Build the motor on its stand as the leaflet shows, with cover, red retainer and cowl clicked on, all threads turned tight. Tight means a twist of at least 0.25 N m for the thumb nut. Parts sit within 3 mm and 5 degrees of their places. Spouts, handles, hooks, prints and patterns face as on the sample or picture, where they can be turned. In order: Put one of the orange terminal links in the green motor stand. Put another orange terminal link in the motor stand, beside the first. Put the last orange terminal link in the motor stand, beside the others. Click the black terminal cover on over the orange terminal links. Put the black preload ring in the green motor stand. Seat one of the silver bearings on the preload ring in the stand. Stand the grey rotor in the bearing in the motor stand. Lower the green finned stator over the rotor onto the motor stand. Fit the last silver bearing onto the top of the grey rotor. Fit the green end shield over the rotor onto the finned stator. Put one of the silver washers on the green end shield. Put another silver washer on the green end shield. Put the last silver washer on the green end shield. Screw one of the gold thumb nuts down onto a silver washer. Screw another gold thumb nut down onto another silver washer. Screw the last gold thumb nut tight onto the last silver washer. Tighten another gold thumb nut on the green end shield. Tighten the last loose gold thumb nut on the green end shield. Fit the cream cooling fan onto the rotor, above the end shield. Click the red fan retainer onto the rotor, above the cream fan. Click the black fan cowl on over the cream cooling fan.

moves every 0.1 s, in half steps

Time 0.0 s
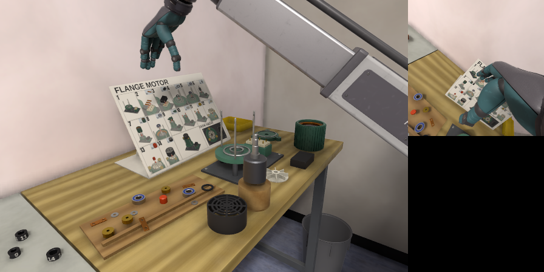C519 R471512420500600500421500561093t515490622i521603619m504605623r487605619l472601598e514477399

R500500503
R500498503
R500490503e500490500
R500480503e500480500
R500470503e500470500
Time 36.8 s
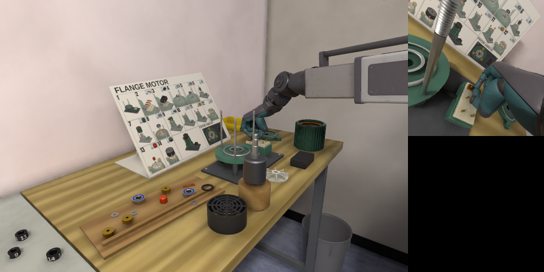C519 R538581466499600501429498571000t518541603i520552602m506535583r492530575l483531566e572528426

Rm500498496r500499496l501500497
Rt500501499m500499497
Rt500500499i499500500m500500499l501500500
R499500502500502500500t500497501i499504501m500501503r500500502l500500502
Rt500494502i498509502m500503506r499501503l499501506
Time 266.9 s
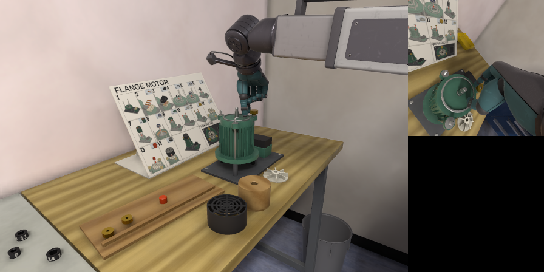C519 R528548438499600497539503592015t515525622i515574623m507536587r492532578l482532570e540499395

R509500512
R511500508i498503500
R511500506i500495500
R510500503i501492500
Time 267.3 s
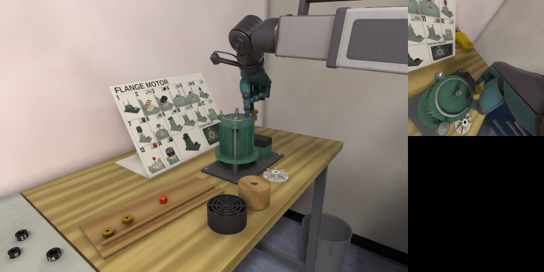C519 R531548439499600497539503592017t515525622i514577623m507536587r492532578l482532570e542499396

R512500501
R511500498i500494499
R511500496i500494499
Ri500493499
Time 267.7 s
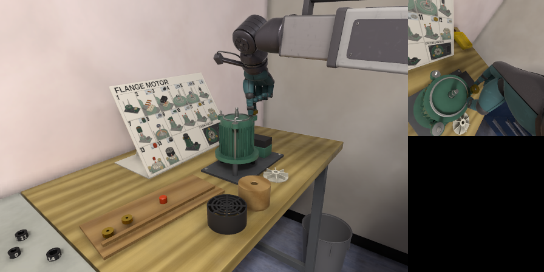C519 R533548439499600498539503592015t515525622i515574623m507536587r492532578l482532570e544499396

R504500498i500492499
Ri500491499
Ri500491499
Ri500490499
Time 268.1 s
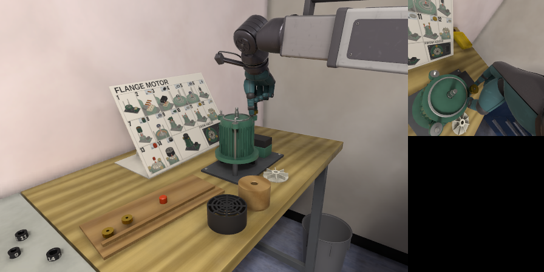C519 R533548439499600498539503592015t515525622i515573623m507536587r492532578l482532570e544499396

hold
R501500496i501490499
R503500492i501489499
R507500490
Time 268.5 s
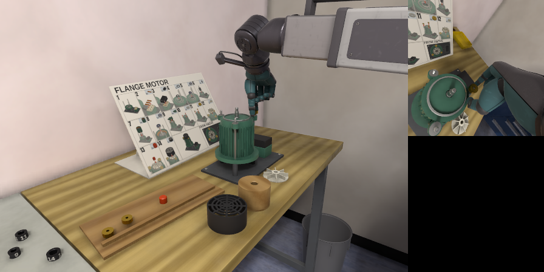C519 R534548439499600498539503592015t515525622i514573623m507536587r492532578l482532570e545499396

R507500488i501488499
R505500486i501487499
R502500487i502487499
R500500487
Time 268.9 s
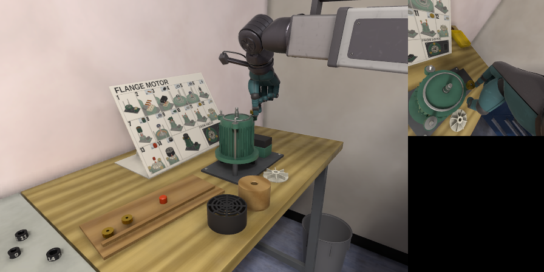C519 R536548437499600498539503592013t515525622i515569623m507536587r492532578l482532570e547499394

R495500486
R492500487
R488500489
R489500492i500499500
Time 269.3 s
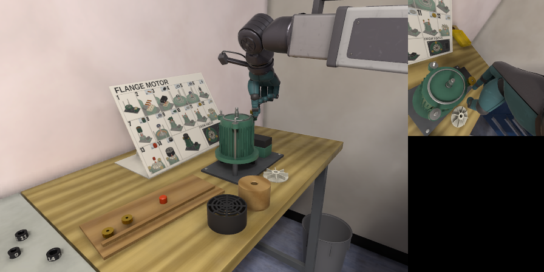C519 R535548434499600498539503592008t515525622i516560622m507536587r492532578l482532570e546499391

R488502496i500503500
R488502499i499507501
R488500499i499508501
R486500502i499509501
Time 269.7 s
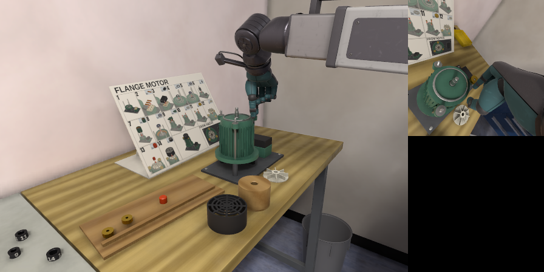C519 R533548433499600497539503592010t515525622i515564622m507536587r492532578l482532570e545499390

R484500505i499509501
R484500508i499510501
R487500510i499511501
R490500510i499512500
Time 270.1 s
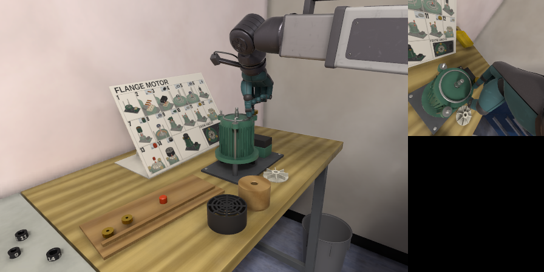C519 R530548433499600497539503592011t515525622i515565623m507536587r492532578l482532570e542499391

R492500511
R492502514i499513500
R494502518
R497502518i499515500
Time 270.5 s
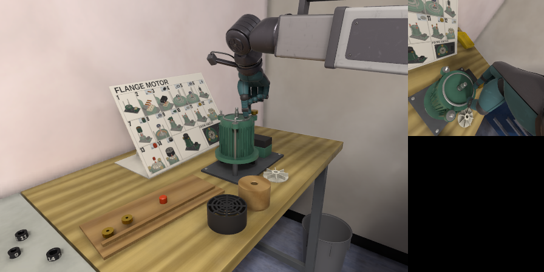C519 R528548435499600497539503592011t515525622i516565623m507536587r492532578l482532570e540499393

R501500518
R504500518i499515500
R508500516i498514500
R509502512
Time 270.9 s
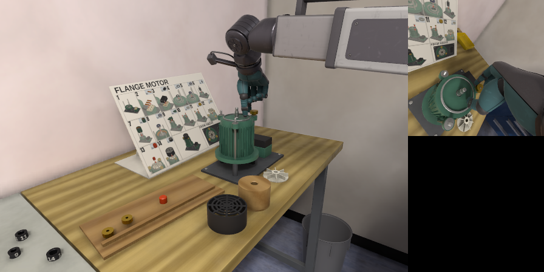C519 R529548438499600497539503592018t515525622i515580623m507536587r492532578l482532570e540499395

R510502510i498503500
R510500507i500492500
R511500506i501489500
R512500501i501491500
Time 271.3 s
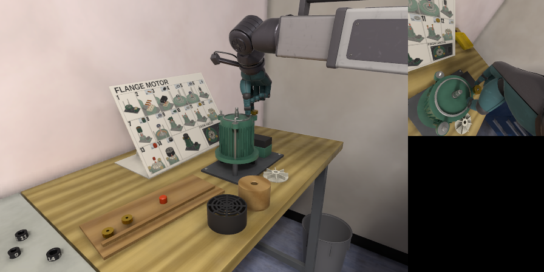C519 R531548439499600497539503592016t515525622i515576623m507536586r492532578l482532570e542499396

R511500498i500493500
R512500497i500493500
R512500497i500492500
R510500493i500491499
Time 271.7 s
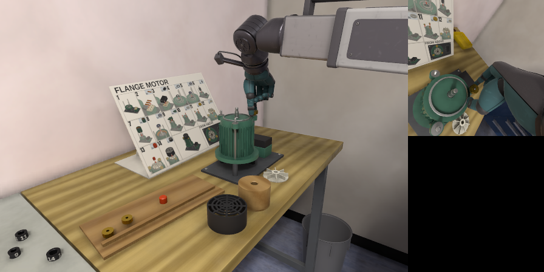C519 R533548439499600498539503592015t515525622i515574623m507536586r492532578l482532570e544499396

R509500492i500491499
R508502489i500490499
R507500488i500489499
R504500488i501489499
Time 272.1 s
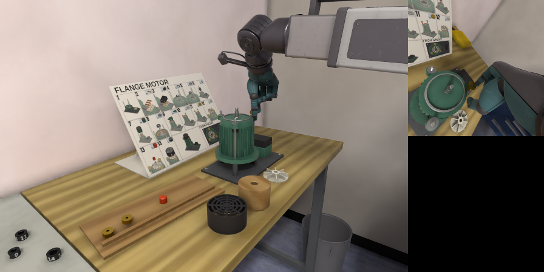C519 R536548437499600498539503592015t515525622i514573623m507536587r492532578l482532570e546499394

R501500488i501489499
R500500487i501489499
R495500486
R490502487i501491499
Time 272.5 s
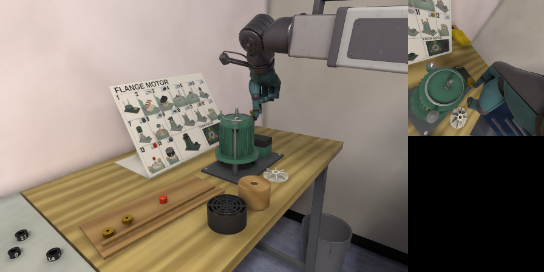C519 R536548435499600498539503592011t515525622i515566623m507536587r492532578l482532570e547499392

R487502490
R486500495i500497499
R487500498i500503500
R488500499i499507501
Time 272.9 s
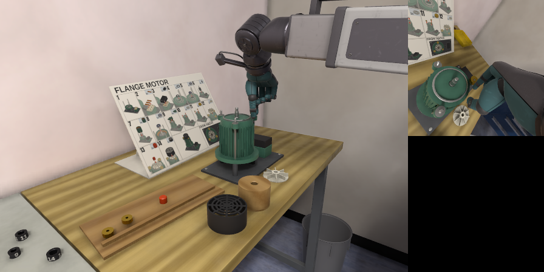C519 R533548433499600497539503592009t515525622i516562622m507536587r492532578l482532570e545499391

R487500500i499508501
R486500505i499509501
R484502508i499509501
R487502510i499510501
